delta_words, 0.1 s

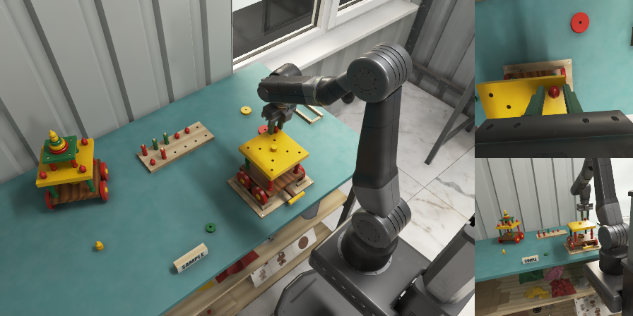R 130 934 937, -6 100 8, 79 0 61, 32. Base. Camera 1131, 0 76 65, 100 0 0

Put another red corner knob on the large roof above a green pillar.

R left 1 up 4 B500500500
